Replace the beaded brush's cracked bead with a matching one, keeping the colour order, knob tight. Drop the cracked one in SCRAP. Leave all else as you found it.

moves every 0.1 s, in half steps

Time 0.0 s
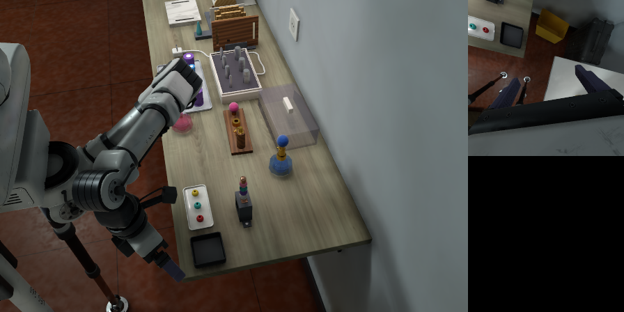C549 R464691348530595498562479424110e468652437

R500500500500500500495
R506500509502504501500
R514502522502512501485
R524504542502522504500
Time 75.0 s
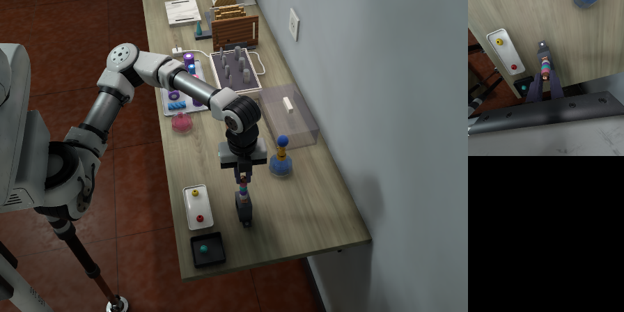C549 R504717417500600500600500503015e431665472

R500500500500614500500e510542510
R500500500502614501500
R500500500502614501500
R500502500502616501500e502506501
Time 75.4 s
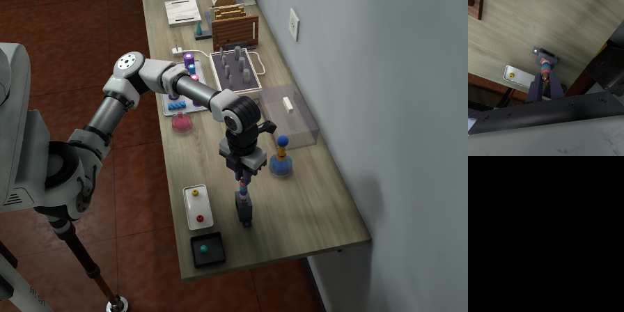C549 R504717417500600500571500430015e434673473

R500500500500616500500
R500500500500614500500e499504502
R500500500500614503500e497494500
R500500500502614501500
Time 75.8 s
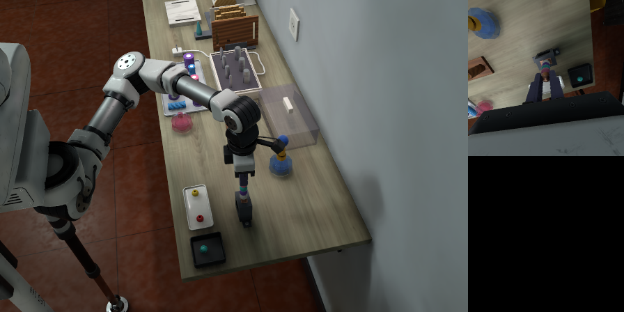C549 R504717417500600500508500400015e434673473

R500500500500616500500e498494499
R500502500500616500500e498494499
R500502500500614500500
R500500500502614501500e502504501
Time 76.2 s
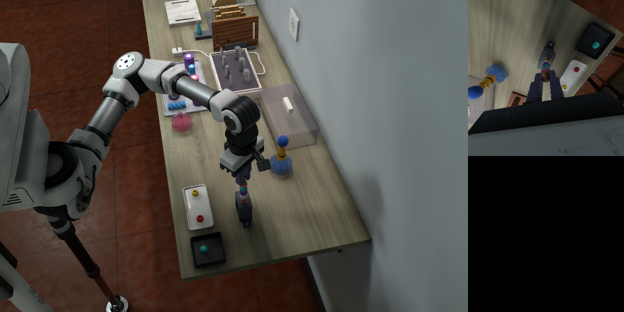C549 R504717417500600500427500432015e433673473

R500502500502616501500e501496498
R500502500502616501500
R500502500500614500500e498496499
R500502500500614503500
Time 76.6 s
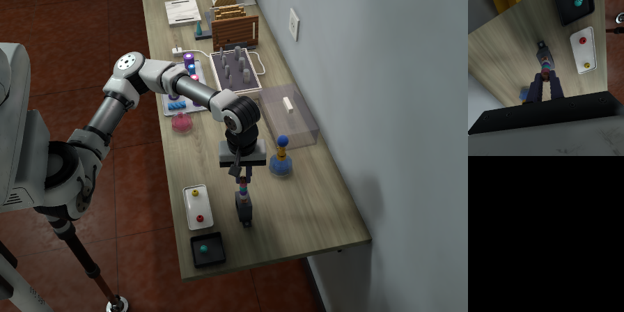C549 R504717417500600500400500506015e434673473

R500502500502616501500e504510501
R500502500500616500500e501500498
R500502500499614502500e498494499
R500500500500614500500e501500498
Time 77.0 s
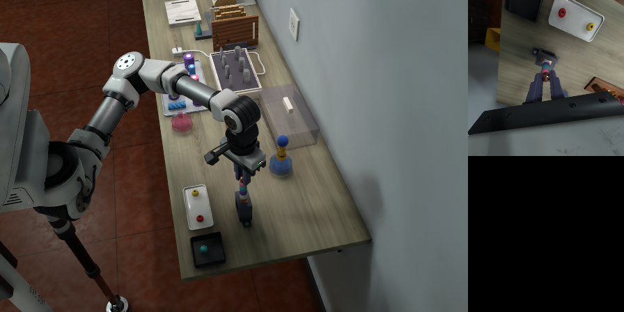C549 R504717417500600500436500577015e433673473

R500500500502616501500e498492499
R500500500502616501500
R500500500502614501500
R500502500500614500500
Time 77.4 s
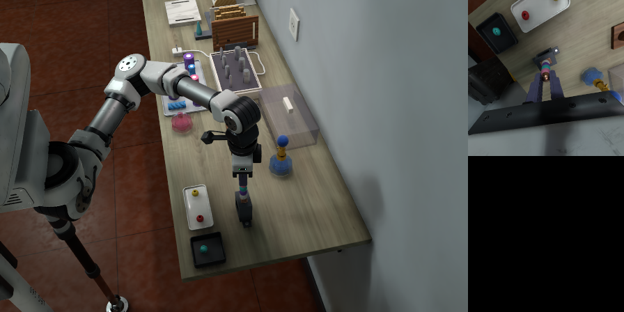C549 R504717417500600500511500599015e434675473

R500500500500608500500
R500500500500570500500
R500500500500528500500
R500500500500506500500
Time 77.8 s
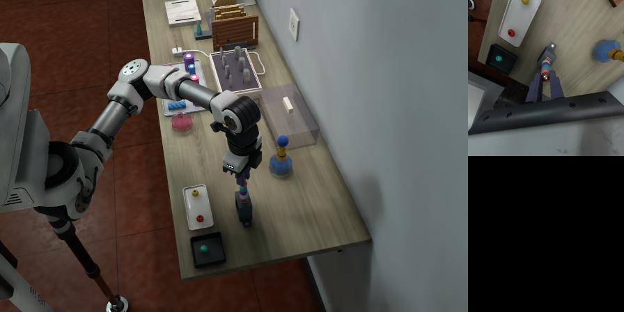C549 R504717417500600500550500586015e435679474

hold
hold
R500500500500500500510
R500500500500500500509
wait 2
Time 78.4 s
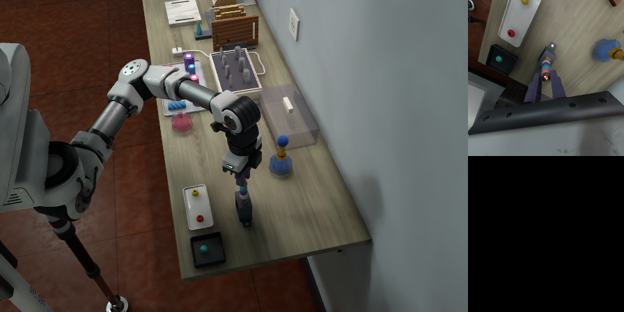C549 R504717417500600500551500586024e435679474

hold
hold
R500500500500492500500
R500500500500454500500
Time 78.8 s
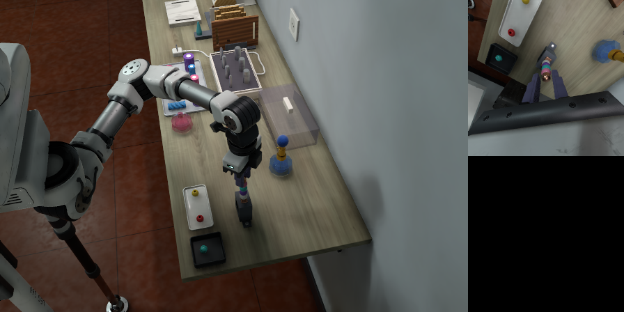C549 R504717417500600500549500587024e435679474

R500500500500410500500
R500500500500386500500e487462498
R500500500500382500500
R500500500498382499500
